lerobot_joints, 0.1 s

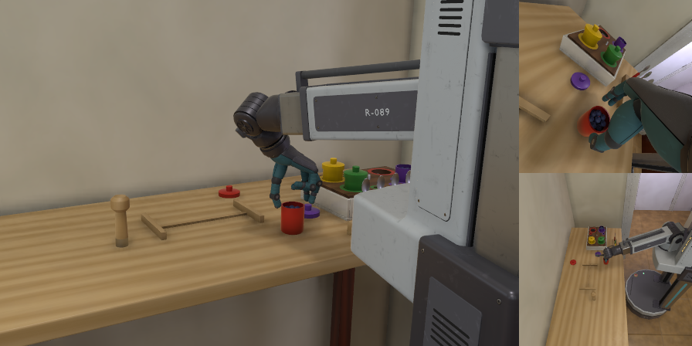R joints -28 81 41 -35 -93 109, 539 139 75, 1 0 -100, 19 -98 0, 67, tips 15 7 122, 24 88 123, 6 88 123, -9 32 78, -19 32 70. Torso joints 713. Base. Camera -598 592 464, 92 -30 -26, -31 -95 2
{"j1.pos": -28.3, "j2.pos": 81.4, "j3.pos": 40.7, "j4.pos": -35.1, "j5.pos": -93.1, "j6.pos": 109.3, "grip.pos": 71, "thumb_x.pos": 15.1, "thumb_y.pos": 6.6, "thumb_z.pos": 122.1, "index_x.pos": 24.2, "index_y.pos": 88.1, "index_z.pos": 122.9, "middle_x.pos": 6.3, "middle_y.pos": 88.2, "middle_z.pos": 122.7, "ring_x.pos": -8.8, "ring_y.pos": 31.5, "ring_z.pos": 78.3, "little_x.pos": -18.5, "little_y.pos": 32.3, "little_z.pos": 70.2, "t1.pos": 713.1, "forward.pos": 0.0, "left.pos": 0.0, "turn_left.pos": 0.0}

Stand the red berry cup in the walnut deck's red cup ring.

{"j1.pos": -28.2, "j2.pos": 79.5, "j3.pos": 42.9, "j4.pos": -35.1, "j5.pos": -91.5, "j6.pos": 110.3, "grip.pos": 61, "thumb_x.pos": 15.1, "thumb_y.pos": 11.6, "thumb_z.pos": 122.1, "index_x.pos": 24.2, "index_y.pos": 82.9, "index_z.pos": 122.9, "middle_x.pos": 6.3, "middle_y.pos": 83.2, "middle_z.pos": 122.7, "ring_x.pos": -8.8, "ring_y.pos": 31.4, "ring_z.pos": 78.0, "little_x.pos": -17.9, "little_y.pos": 31.7, "little_z.pos": 70.1, "t1.pos": 713.2, "forward.pos": 0.2, "left.pos": 0.0, "turn_left.pos": 0.0}
